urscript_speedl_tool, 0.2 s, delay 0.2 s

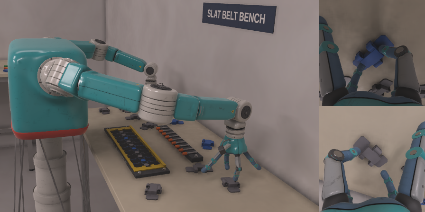R 250 537 1072, 0 100 0, -16 0 99, 62, tips 0 -38 123, 94 0 111, 0 37 123, -94 0 111. L -31 569 1841, 1 100 0, 100 -1 -1, 42, tips 0 27 123, 93 0 111, 0 -28 123, -94 0 111. Base. Camera 586, 1 29 96, 100 -3 0

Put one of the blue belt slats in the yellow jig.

speedl(in_tool([0.000, 0.000, 0.000, 0.00, 0.00, 0.00]), a=5) # right
rq_move(130) # right
set_thumb([0.000, 0.000, 0.000]) # right
set_index([0.000, 0.000, 0.000]) # right
set_middle([0.000, 0.000, 0.000]) # right
set_ring([0.000, 0.000, 0.000]) # right
speedl(in_tool([0.000, 0.000, 0.000, 0.00, 0.00, 0.00]), a=5) # left
rq_move(208) # left
set_thumb([0.000, -0.100, -0.054]) # left
set_index([-0.024, 0.000, 0.019]) # left
set_middle([0.000, 0.138, -0.088]) # left
set_ring([0.030, 0.000, 0.024]) # left
set_base([0.000, 0.000, 0.00])
